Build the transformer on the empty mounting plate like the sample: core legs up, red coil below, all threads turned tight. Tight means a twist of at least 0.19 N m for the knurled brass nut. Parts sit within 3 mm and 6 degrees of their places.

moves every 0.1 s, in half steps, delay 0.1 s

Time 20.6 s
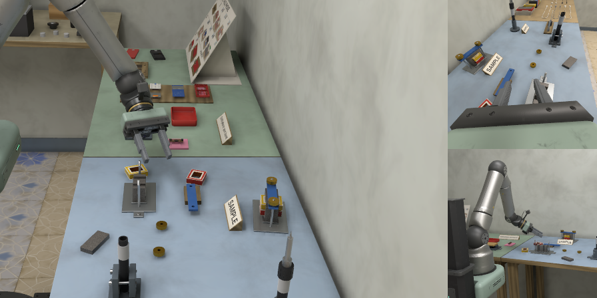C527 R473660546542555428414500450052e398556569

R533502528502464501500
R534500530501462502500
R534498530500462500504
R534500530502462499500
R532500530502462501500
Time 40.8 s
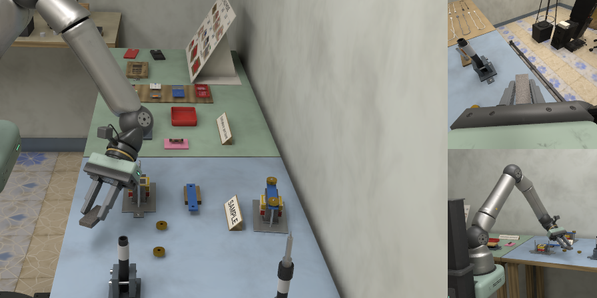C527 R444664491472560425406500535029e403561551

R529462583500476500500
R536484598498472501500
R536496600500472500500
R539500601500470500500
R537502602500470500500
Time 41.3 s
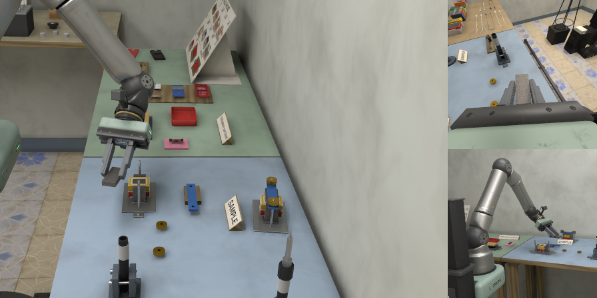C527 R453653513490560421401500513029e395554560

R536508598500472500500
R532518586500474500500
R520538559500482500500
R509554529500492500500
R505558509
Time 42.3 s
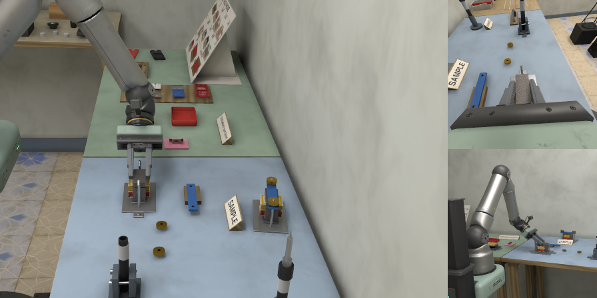C527 R462670538510560420401500488029e406561569

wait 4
R501498498
hold
R500500500
hold
hold
R500500500500500500515
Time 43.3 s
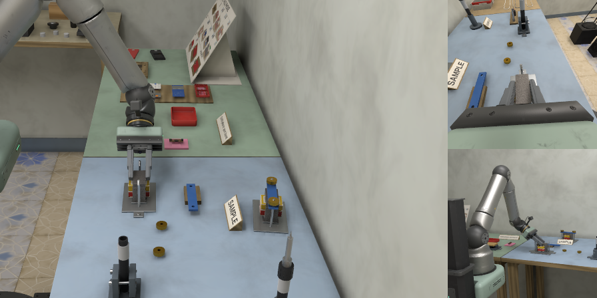C527 R462671538510560420401500488029e406562569

hold
hold
hold
R500492500
R500478500
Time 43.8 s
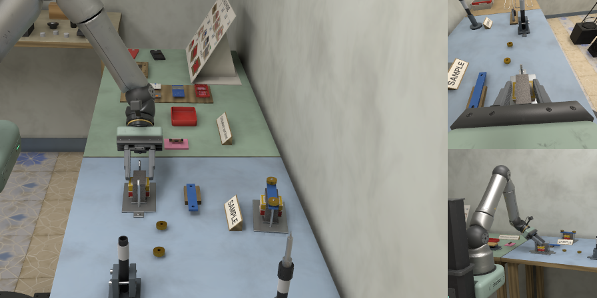C527 R462671538510560420401500488044e406562569

R506454500
R519430501
R543430504
R571452508498500501500
R593480510496500501500
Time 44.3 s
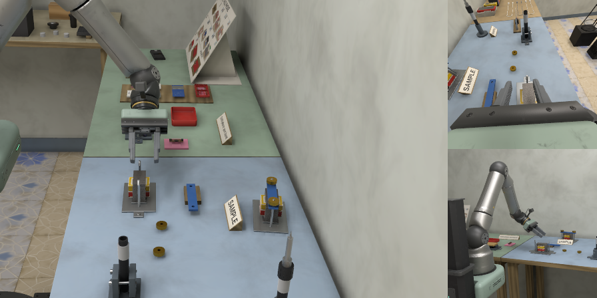C527 R467657538510560420401500488044e400557568

R599496510496500499500
R590520508
R571548508496498499500
R547568505
R522578504e544552501
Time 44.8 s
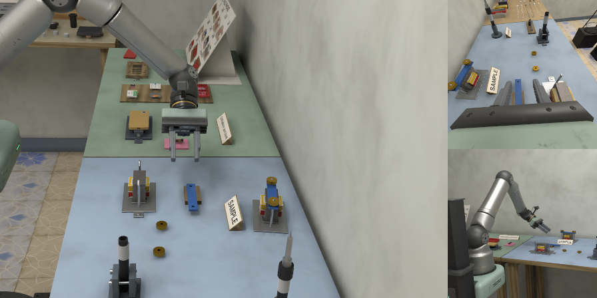C527 R490659541509557419401499488044e415570570

R506572500
R502554499
R500530500
R498512501
hold
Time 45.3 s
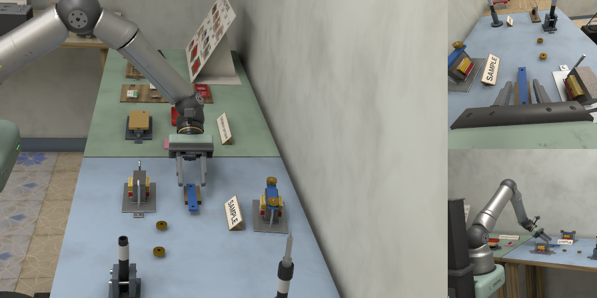C527 R493675541510557418401500488044e424580571

hold
hold
R502508491
R503516482
R504520478
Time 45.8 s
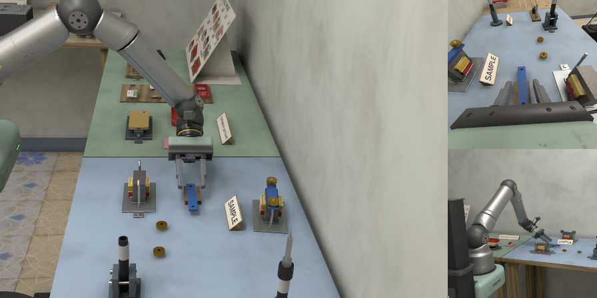C527 R493677540510557418401500488044e424581571

R502516480
R501510489
R501504498
hold
R500500500500500500460
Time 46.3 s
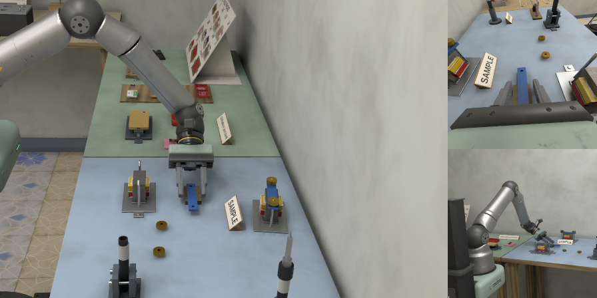C527 R494680536510557418401500488044e425583569

R500500500500500500460
R500500500500500500466
hold
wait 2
R500486500
R498470501
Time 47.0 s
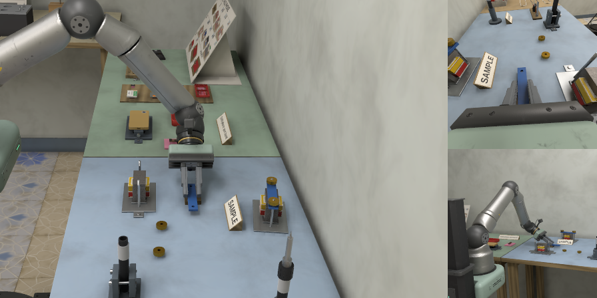C527 R494679536510557418401500488021e425583569

R492444500
R482426501
R456428501
R430444502
R413462503
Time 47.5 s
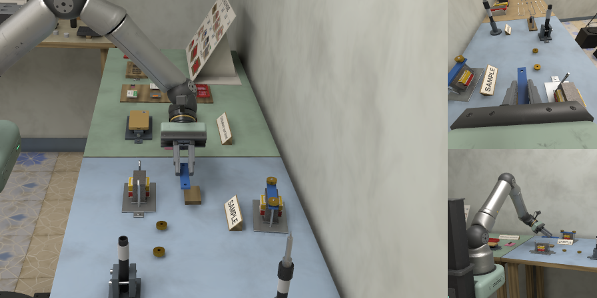C527 R487664537510557418401500487021e417572569

R407478505
R409488504
R418494504
R444508502
R475520501
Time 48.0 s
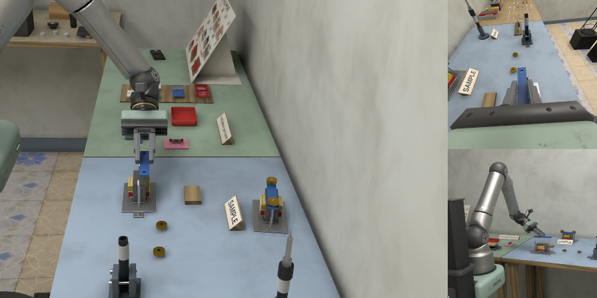C527 R463659538511557418401500487021e401557569

R494518502
R498506501
hold
hold
hold
R500502500
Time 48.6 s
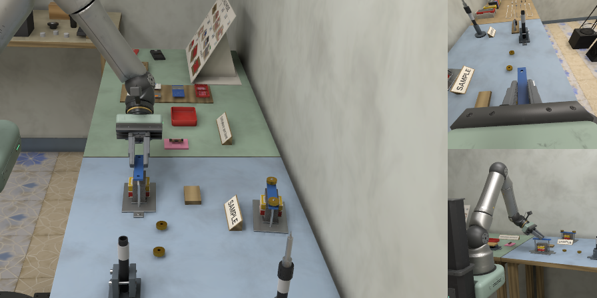C527 R462662538510557418401500488021e401558570

R500504500499500498500
R500506500
R501510502
R500512500
R500512500
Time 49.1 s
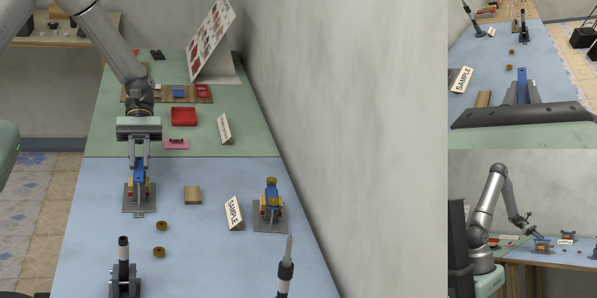C527 R462663538511557418401501488021e402558570

R500510500
R500510500
R500510500
R500510500
R500512500
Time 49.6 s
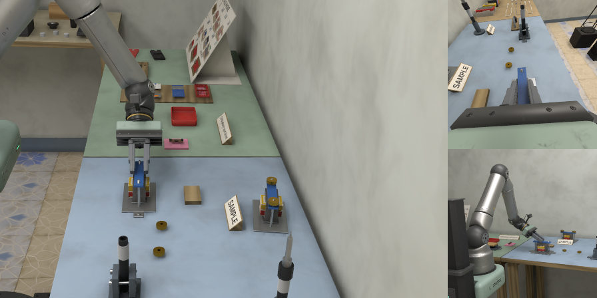C527 R462667538511557418401501488021e404560570

R500508500
hold
hold
R499502498500500500515
hold
